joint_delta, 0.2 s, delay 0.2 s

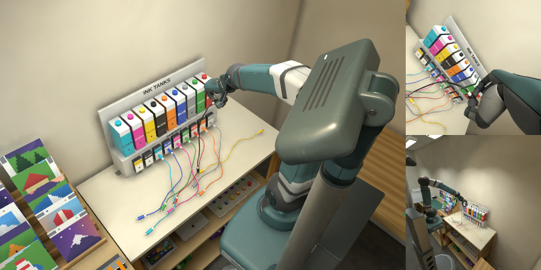R joints 22 -8 131 17 -22, 457 -159 400, 0 -24 -97, 100 -8 2, 1, tips 18 35 106, 18 57 108, 7 45 61. Torso joints 788. Base. Camera -111 531 1197, 46 -50 -74, -73 -68 1

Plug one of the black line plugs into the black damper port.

R374552446503512499t503522485i506478482m500500500
